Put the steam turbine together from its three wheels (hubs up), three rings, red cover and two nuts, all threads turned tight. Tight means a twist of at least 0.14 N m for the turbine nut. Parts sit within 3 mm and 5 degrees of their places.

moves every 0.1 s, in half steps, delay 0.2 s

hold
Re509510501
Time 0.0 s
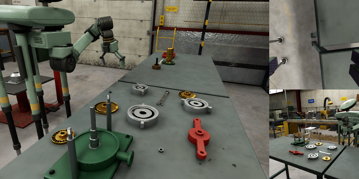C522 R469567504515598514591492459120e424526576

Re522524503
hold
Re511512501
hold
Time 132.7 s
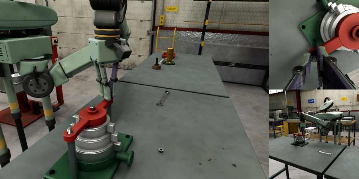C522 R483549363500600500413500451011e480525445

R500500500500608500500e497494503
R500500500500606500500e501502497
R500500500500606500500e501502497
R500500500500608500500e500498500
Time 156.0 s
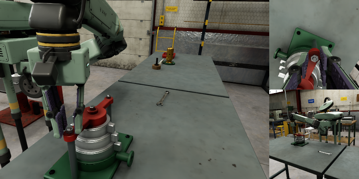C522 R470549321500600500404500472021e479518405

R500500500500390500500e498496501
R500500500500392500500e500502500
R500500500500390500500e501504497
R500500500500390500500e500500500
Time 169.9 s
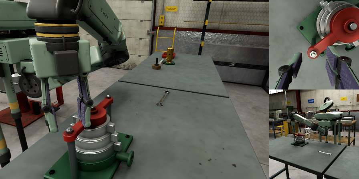C522 R470542321501600498584500555045e481522402

R496466508472500480500
R495470510470500480500
R492470513470500480500
R490470516470500480500
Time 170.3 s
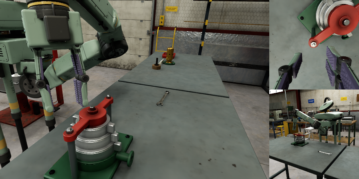C522 R469533322516597479584498555045e481519412

R489472516470500480500
R487474517471500482500
R484476522470500480500
R483478525472500480500
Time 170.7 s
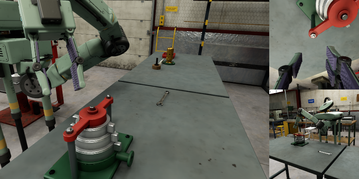C522 R467527325529586458583498555045e481520423

R483480525475500481500
R481480527479500486500
R481482527487500492500
R489490518494500496500
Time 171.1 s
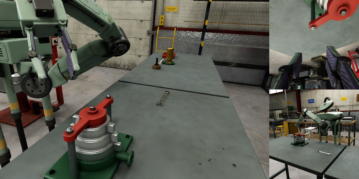C522 R463523331541571442583497556045e481522433

hold
hold
hold
R498500501
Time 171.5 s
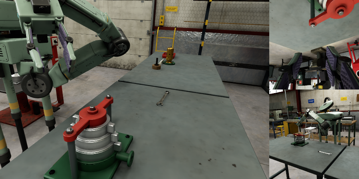C522 R461521334543567439583497556045e481523435

hold
hold
hold
hold
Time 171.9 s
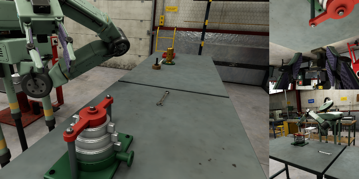C522 R461521334543567439583497556045e481523435

hold
hold
hold
hold
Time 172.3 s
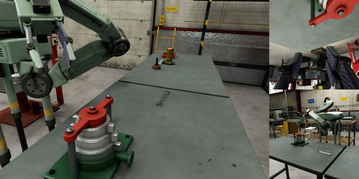C522 R461521334543567440583497556045e481523435

hold
hold
hold
hold
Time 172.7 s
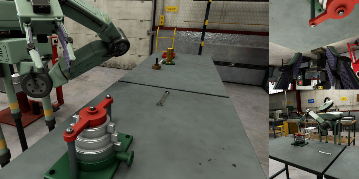C522 R461521334543567440583497556045e481523435

done
